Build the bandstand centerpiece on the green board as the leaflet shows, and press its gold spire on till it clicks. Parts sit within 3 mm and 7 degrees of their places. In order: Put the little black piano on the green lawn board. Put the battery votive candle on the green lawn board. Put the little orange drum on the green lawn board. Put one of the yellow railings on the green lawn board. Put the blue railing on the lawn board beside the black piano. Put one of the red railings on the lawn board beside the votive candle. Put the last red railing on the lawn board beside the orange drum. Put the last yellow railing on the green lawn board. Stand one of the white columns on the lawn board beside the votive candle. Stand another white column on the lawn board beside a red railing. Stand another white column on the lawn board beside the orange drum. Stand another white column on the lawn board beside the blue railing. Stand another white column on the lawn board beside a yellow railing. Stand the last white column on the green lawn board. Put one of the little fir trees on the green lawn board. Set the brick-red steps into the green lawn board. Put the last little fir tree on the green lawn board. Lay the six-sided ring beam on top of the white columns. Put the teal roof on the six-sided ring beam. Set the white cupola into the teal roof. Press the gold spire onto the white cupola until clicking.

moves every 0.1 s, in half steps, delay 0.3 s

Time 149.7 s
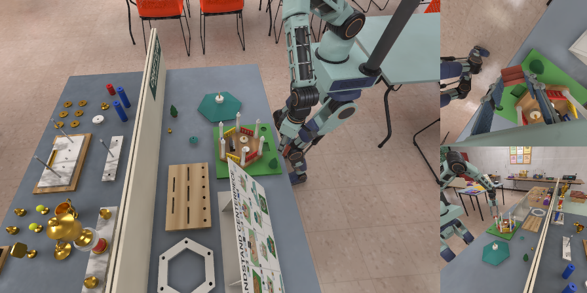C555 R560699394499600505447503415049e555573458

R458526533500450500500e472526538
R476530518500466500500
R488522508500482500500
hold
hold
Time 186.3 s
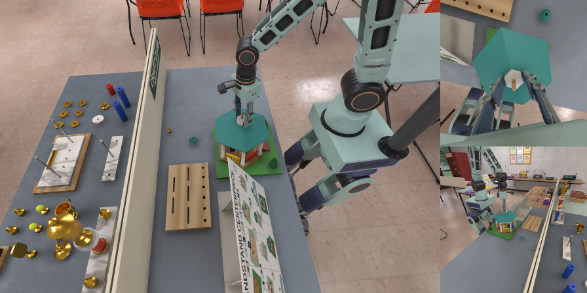C555 R517667403501600500443501582047e579536394

R500458500
R500448500
R498444501
R495446504500500500510
R475452517
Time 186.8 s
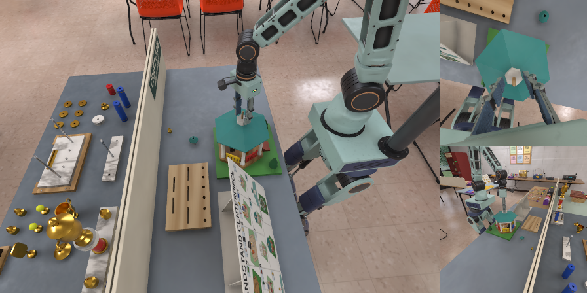C555 R517663403501600500443501582047e583535393

R447462532
R413488540
R387514541
R372526535
R370528525
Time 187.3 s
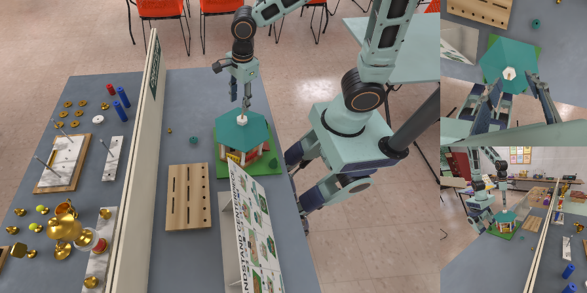C555 R511648406501600500443500582057e586534393

R378542519
R392564514
R414594510
R438614505
R461626503
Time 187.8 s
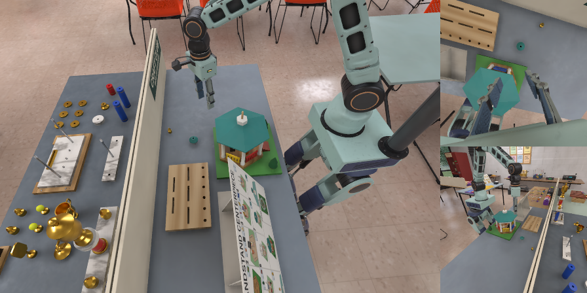C555 R479655415502600500443502582057e555547399

R477632502
R489630501
R496620500
R500590500
R502560499
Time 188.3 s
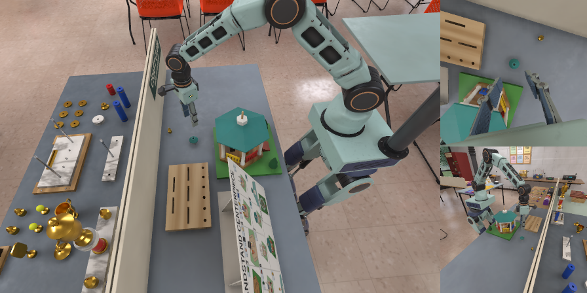C555 R463685417502600500443501582057e534566403

R502530499
hold
R500500500
hold
R500504500
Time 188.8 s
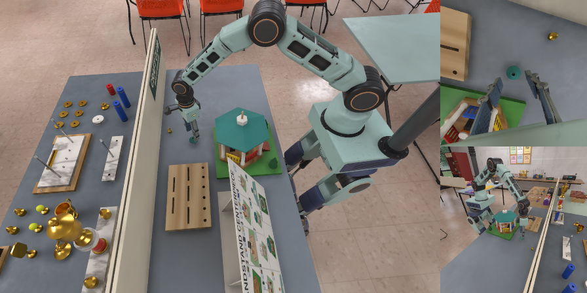C555 R463706417501600500443501582057e527578404

R500522500
R500542500
R499552498
R499548498
R502528499
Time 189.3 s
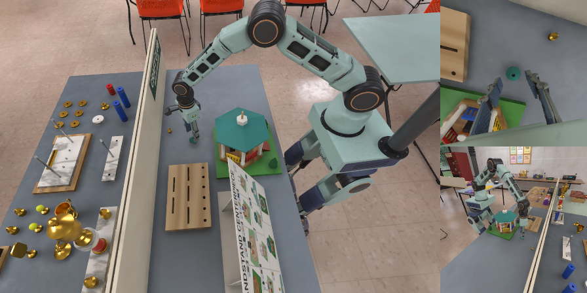C555 R463708417501600500443500582057e526579404

R500510500
hold
R500500500500500500478
hold
hold
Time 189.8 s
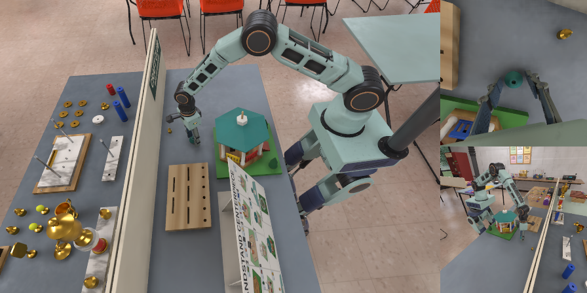C555 R463718417501600500443501582057e523585405

hold
hold
hold
hold
R500500500500500500490
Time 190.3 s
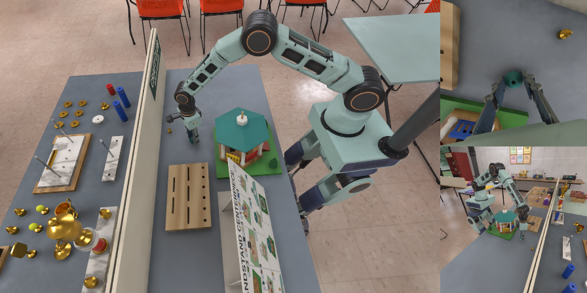C555 R463718417501600500443501582041e523585405

hold
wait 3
R500488500
R500472500
R500444500
R500420500500504500500
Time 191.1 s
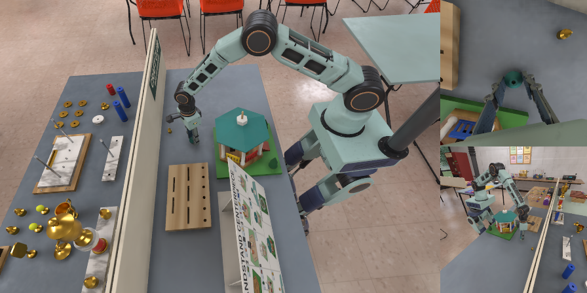C555 R463718417501600500443501582040e523585405

R500394500500506500500
R502380499499506498500
R506374499499508498500
R511374499499510498500
R522376494501510497500
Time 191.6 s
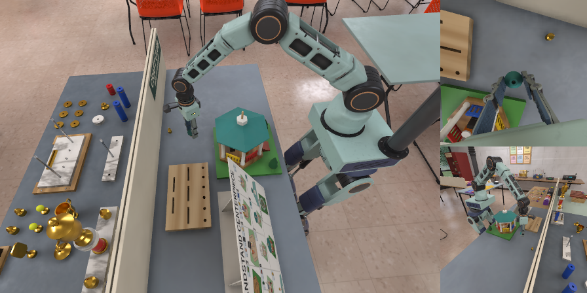C555 R463700417500600500445500584040e529573404

R535382490501510497500
R553392486500510500500
R574402482500510500500
R592422478499510498500
R607444473498510496500
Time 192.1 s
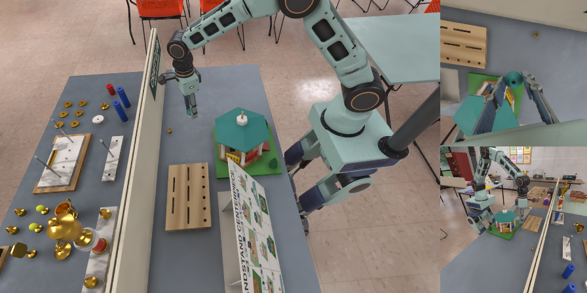C555 R468667415501600500453500588040e544556400

R615466471501510497500
R620478469501510497500
R617492471499508498500
R605506474498506496500
R573520481
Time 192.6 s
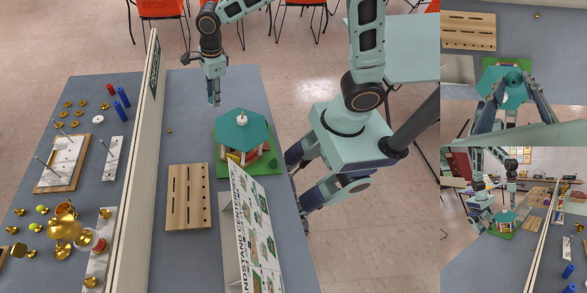C555 R490648410500600500461500592040e571538394

R541528489
R515520495499502498500
R504508498
hold
hold
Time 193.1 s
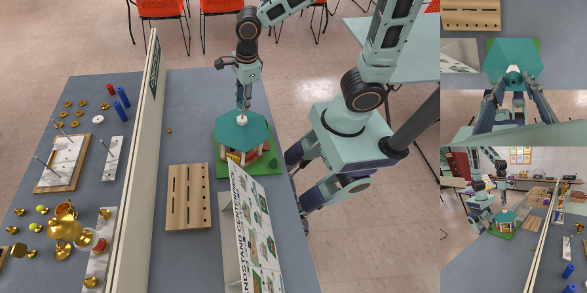C555 R516649403501600500466500594040e590533392

R498506501
R500510500
R500512500
R500512500
R500520500
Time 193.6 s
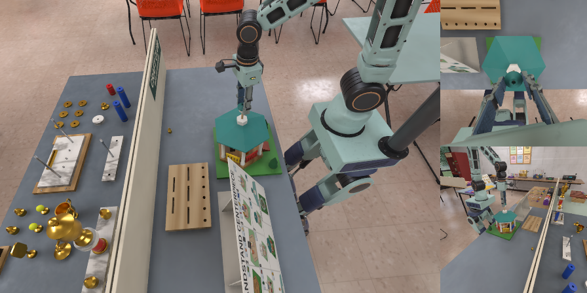C555 R517651403501600500467501594040e590533392

R500528500
R500530500
R500528500
R500524500
R500518500
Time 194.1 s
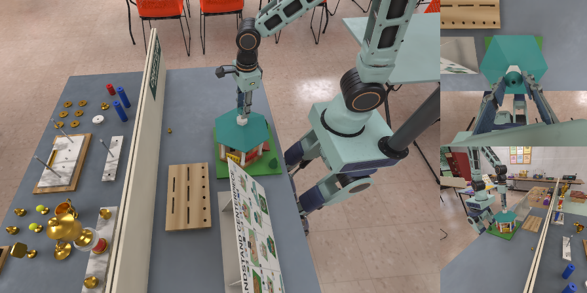C555 R517656403501600500467501594040e587534392

R500512500
R500510500
hold
hold
R500500500500500500511
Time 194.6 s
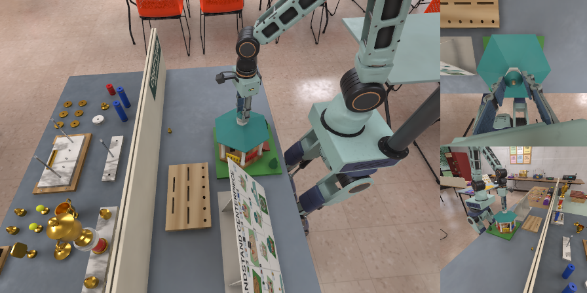C555 R517662403501600500467500594040e583535392

hold
hold
hold
hold
R500490500
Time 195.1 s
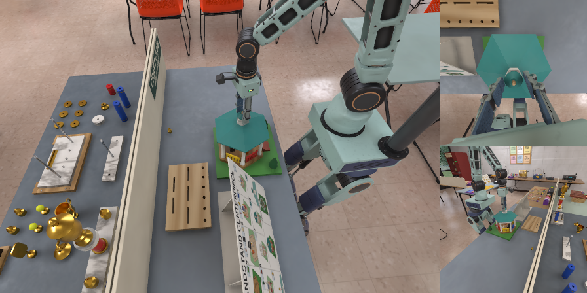C555 R517662403501600500467501594051e582535392

R500478500
R500466500
R496456502500500500478
R472444511501500502500
R440438522499502503500
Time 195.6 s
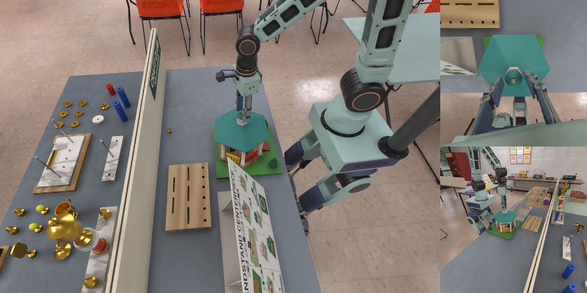C555 R517660403501600500467500594051e584534392

R407456533497502504500
R384480540498502505500
R375498545497502508500
R373506545498502510500
R374512547498502510500
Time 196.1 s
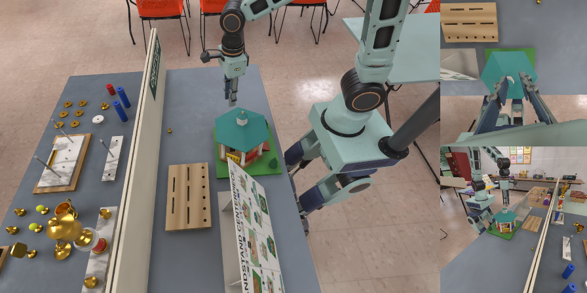C555 R501646408498600499468501595029e582535393

R373518545496504511500
R375528545497504512500
R379538543499504512500
R386556539499504512500
R393576536497502512500
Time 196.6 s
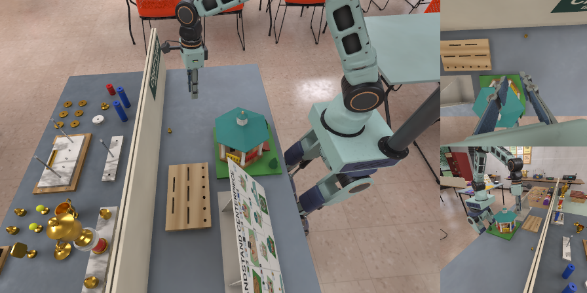C555 R470648420492600496470501595029e555547400

R411596532498502514500
R430612525500504513500
R452622516499504512500
R469628510498502510500
R483628506498502510500
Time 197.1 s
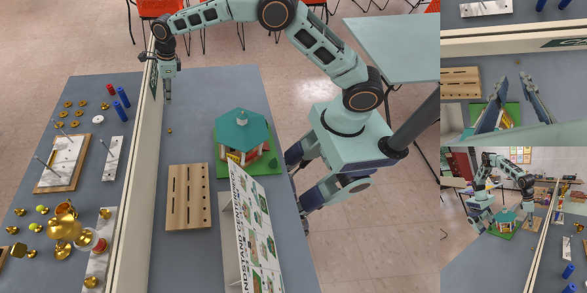C555 R439668431483598494472501596029e533570409

R494622501498502510500
R499592498
R502562499500502504500
R500530500
hold
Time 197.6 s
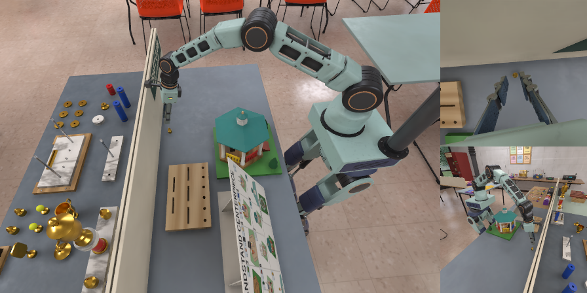C555 R434701433476597493474501597029e524588414

hold
hold
R501520497
R500540500
R500548500
R501542502
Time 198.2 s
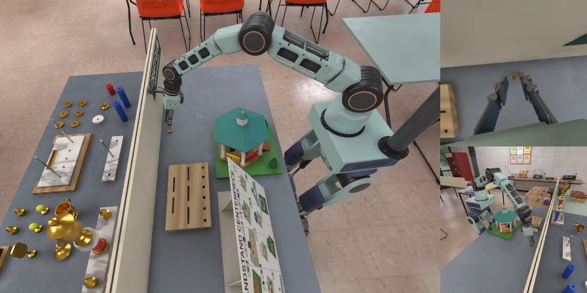C555 R434706433474596493475500597029e523591416

R500526500
hold
hold
R502500499500500500471
hold
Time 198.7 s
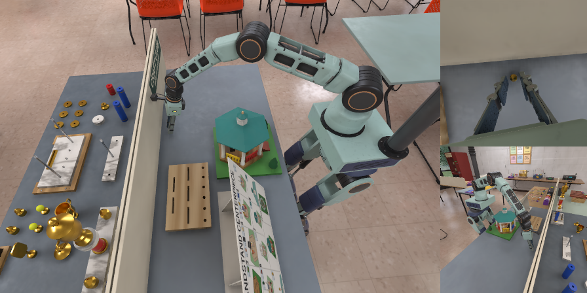C555 R434716432474596493475500597029e521598416

hold
hold
hold
hold
hold
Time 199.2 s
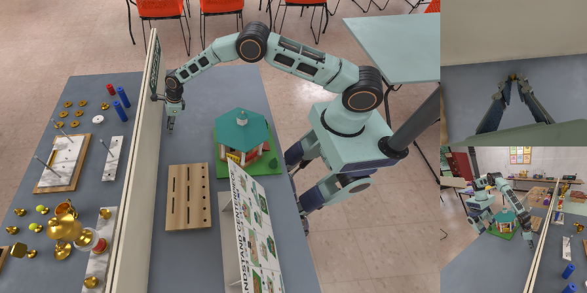C555 R434717432474596493475500597015e521598416

hold
R500488500
R502472499500498500500
R513446494500492500500
R528424484500484500500
R547406473500476500500e540406492
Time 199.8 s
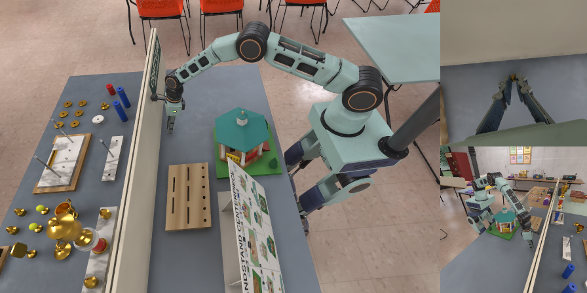C555 R434716432474596493475500597012e521597416

R564400463499468498500e554398492
R578400458501462497500
R584406458501460497500
R591414459498458496500
R596420460498456496500
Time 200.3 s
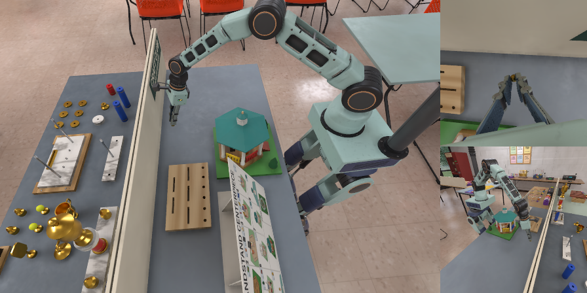C555 R443695427475596489458499591012e531576415

R603422464498454496500
R606424467498454496500
R608430470499456498500
R610434471499456498500
R613436472498458496500
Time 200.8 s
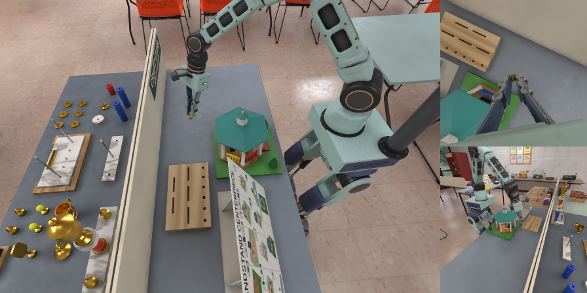C555 R465673417480596481429499571012e552553415

R616440473498460496500
R612448475498466496500
R604458477498472496500
R580480482499478498500
R549502487499486498500
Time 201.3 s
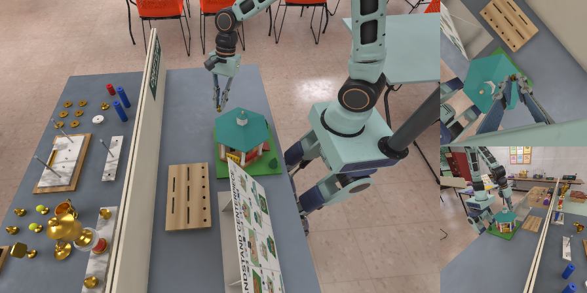C555 R498653408490596475406499534012e577538407

R522508494
R506502499499498498500
hold
hold
R499506503
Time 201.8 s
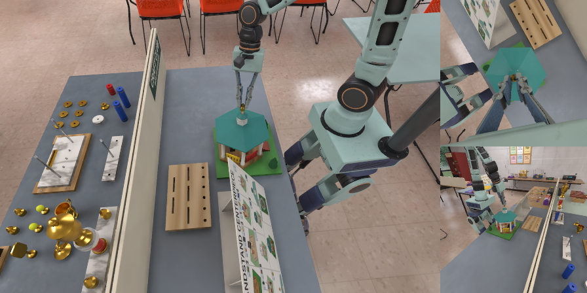C555 R516648404495596473402500519012e590534398

R501512502
R500512500
R500508500
R500508500
R500508500
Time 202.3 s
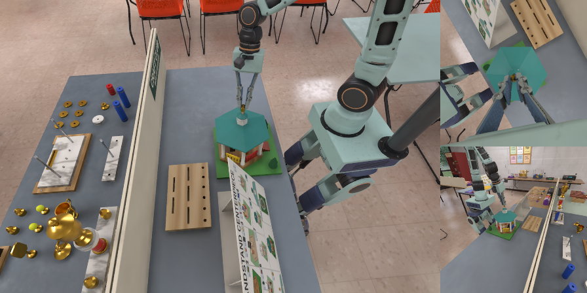C555 R517649404495596473402500518012e590534399

hold
hold
hold
R500508500
R498514501
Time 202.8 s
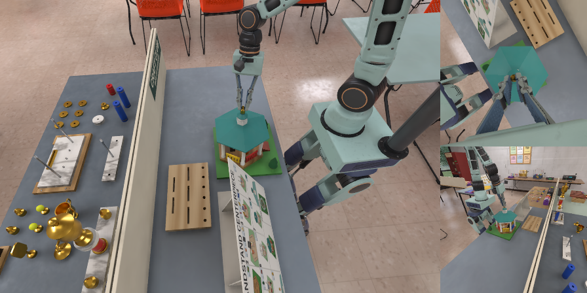C555 R517651404495596473402500518012e589534399

R498516501
R500520500
R500526500
R502530499
hold
hold
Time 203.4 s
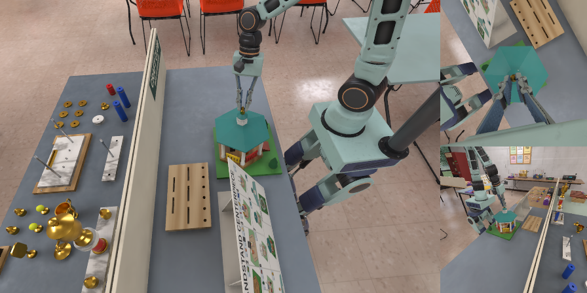C555 R517652404495596472402500518012e588534400

R500518500
R500510500
R500500500
R500494500
R500492500
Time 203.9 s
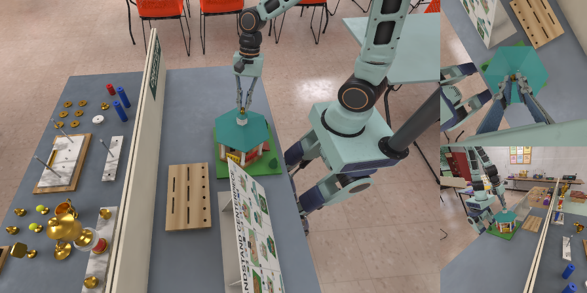C555 R517653404495596472402500518012e588534400

hold
hold
hold
R500502500
R500504500500500500511
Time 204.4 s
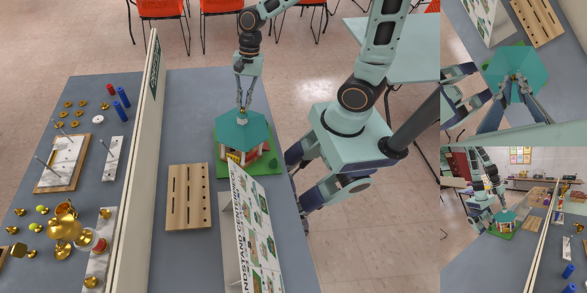C555 R517652404495596473402500518012e588534400

hold
R500500500
hold
hold
R500492500
R500482500
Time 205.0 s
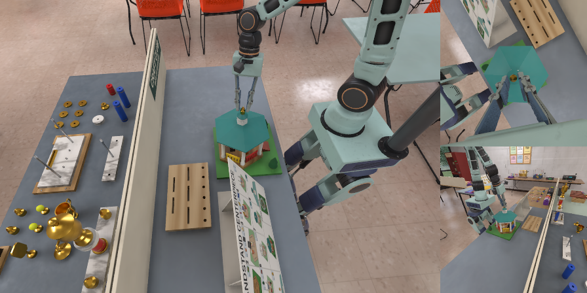C555 R517653404495596473402500518023e588534400

R500472500
R501464502500500500540
R503448501500500500540
R506438499500500500540
R512434501500500500540
R514438502499500498537
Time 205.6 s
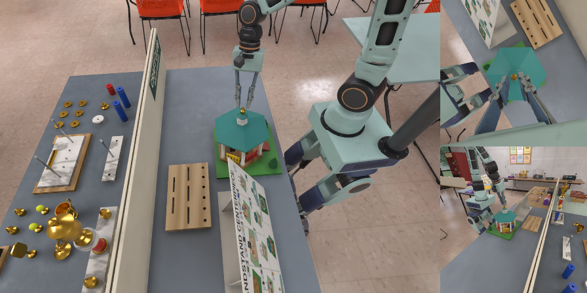C555 R517647404495596473402500518024e591534397

R514454502
R512470501
R506486499
hold
hold
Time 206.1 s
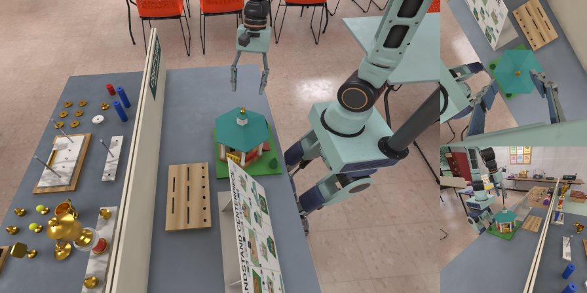C555 R519631405495596473402500518080e599532391

hold
R500500500
hold
hold
hold
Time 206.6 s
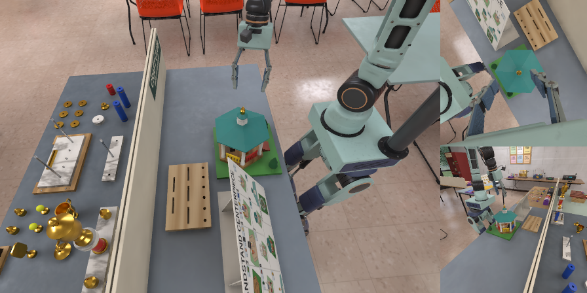C555 R520629405496596473402501518080e600532390

hold
hold
hold
hold
hold
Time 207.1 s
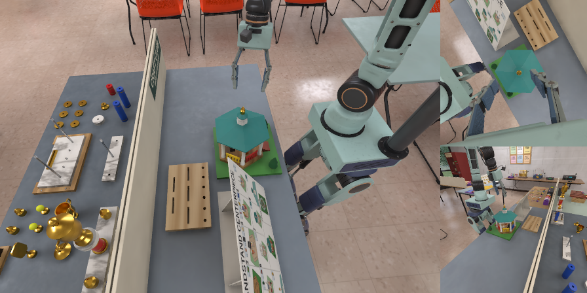C555 R520629405496596473402501518080e599532390

done
